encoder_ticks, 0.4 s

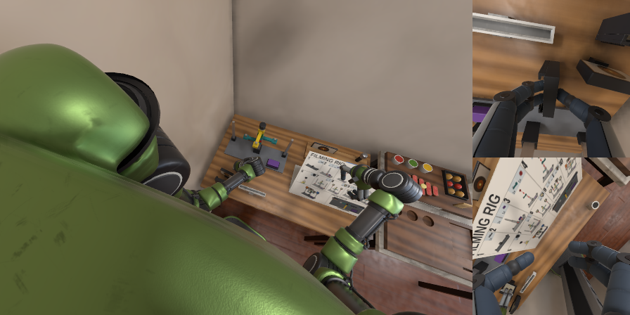R joints 6 5 113 31 -93 126, 524 -219 320, 5 -6 -100, -58 -81 2, 46, tips 0 -32 129, 12 31 131, -12 31 131. L joints -14 -8 84 -38 -93 -51, 400 222 75, 17 5 -98, -31 95 0, 12, tips 0 14 144, 12 -15 146, -12 -15 146. Torso joints 825. Base. Camera 83 36 1029, 35 25 -90, 58 -81 0
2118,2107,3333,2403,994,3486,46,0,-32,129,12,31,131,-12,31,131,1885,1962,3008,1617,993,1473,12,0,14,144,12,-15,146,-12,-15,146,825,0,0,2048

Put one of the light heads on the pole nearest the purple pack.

2118,2107,3333,2403,994,3485,46,0,-33,129,12,31,130,-12,30,130,1878,1950,3072,1613,953,1436,0,0,-9,132,12,5,137,-12,5,137,825,0,0,2048
